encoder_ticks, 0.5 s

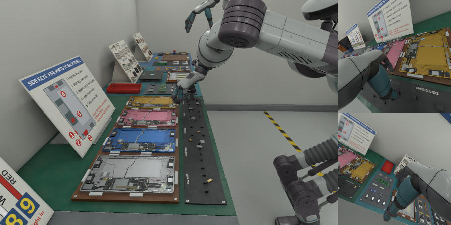R joints 141 74 -65 111 86 -95 35, 648 -419 360, 0 0 -100, 100 0 0, 119, tips 21 -14 152, 30 130 154, 6 130 155. L joints 147 11 -115 105 73 -92 137, 726 -73 28, 8 0 -100, -74 -68 -6, 23, tips 24 -28 133, 25 -89 135, 9 -55 93. Torso joints 272. Base. Camera 693 969 444, 9 -91 -41, -100 -10 -1
3649,2895,1312,3313,3022,965,2448,119,21,-14,152,30,130,154,6,130,155,3715,2168,739,3245,2882,1005,3607,23,24,-28,133,25,-89,135,9,-55,93,272,0,0,2048

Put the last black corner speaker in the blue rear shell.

3648,2895,1311,3314,3021,966,2449,119,21,-14,152,30,130,154,6,130,155,3712,2246,745,3343,2770,1111,3449,23,24,-28,134,25,-89,135,9,-54,93,273,0,0,2048
